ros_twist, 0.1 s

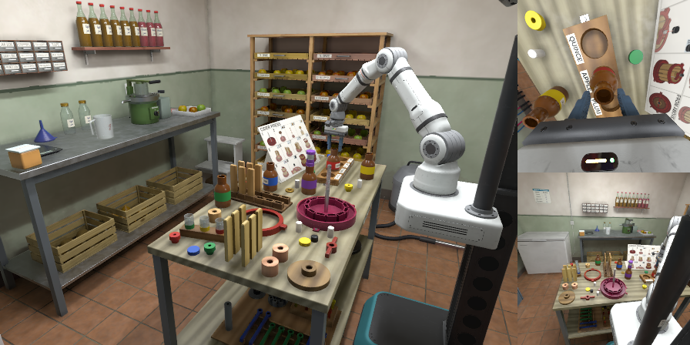R 527 -354 148, 1 0 -100, 99 -17 1, 50. Base. Camera 135 1318 647, 42 -84 -35, -90 -45 0

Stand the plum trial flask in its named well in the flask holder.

twist: {linear: {x: 0.046, y: 0.072, z: 0.086}, angular: {x: 0.07, y: 0.03, z: 0.00}}
gripper: {position: 0.056}
cmd_vel: {linear: {x: 0.000, y: 0.000}, angular: {z: 0.00}}
